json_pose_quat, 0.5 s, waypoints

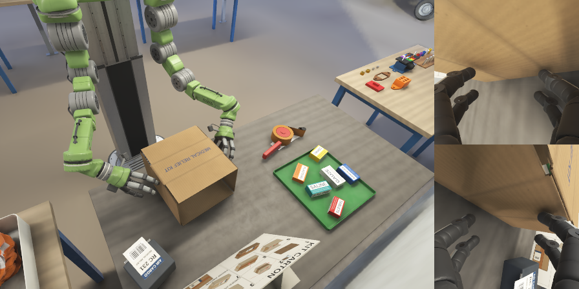R 634 -215 120, 48 61 -63, 61 29 74, 86, tips 18 -51 146, 18 51 146, -18 51 147, -18 -50 147. L 646 127 66, 55 -62 -57, -72 0 -70, 87, tips 18 52 147, 18 -52 146, -18 -51 147, -18 51 147. Base. Camera 1141 -357 910, -50 46 -73, 62 78 7
{"right": {"position": [0.634, -0.215, 0.120], "rotation": [0.075, 0.421, 0.800, 0.422], "gripper": 0.086, "thumb": [0.018, -0.051, 0.146], "index": [0.018, 0.051, 0.146], "middle": [-0.018, 0.051, 0.147], "ring": [-0.018, -0.050, 0.147]}, "left": {"position": [0.646, 0.127, 0.066], "rotation": [0.037, -0.532, 0.707, -0.465], "gripper": 0.087, "thumb": [0.018, 0.052, 0.147], "index": [0.018, -0.052, 0.146], "middle": [-0.018, -0.051, 0.147], "ring": [-0.018, 0.051, 0.147]}, "base": [0.000, 0.000, 0.000]}

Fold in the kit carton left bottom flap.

{"right": {"position": [0.644, -0.214, 0.103], "rotation": [0.265, 0.305, 0.756, 0.515], "index": [0.018, 0.050, 0.146], "ring": [-0.018, -0.051, 0.147]}, "left": {"position": [0.630, 0.125, 0.092], "rotation": [0.235, -0.383, 0.667, -0.594], "gripper": 0.085, "thumb": [0.019, 0.050, 0.147]}}
